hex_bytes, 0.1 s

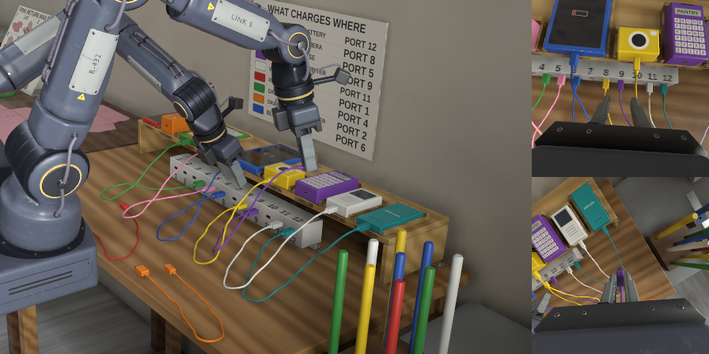R 101 431 1223, 25 97 6, 21 0 -98, 13. L -39 565 1481, 38 86 33, 65 0 -76, 36. Base. Camera 696, 2 35 94, 100 -5 0

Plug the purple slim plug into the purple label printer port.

7D172585983B7FE782FFF7DF78E73F85D7FE761AC8800800800
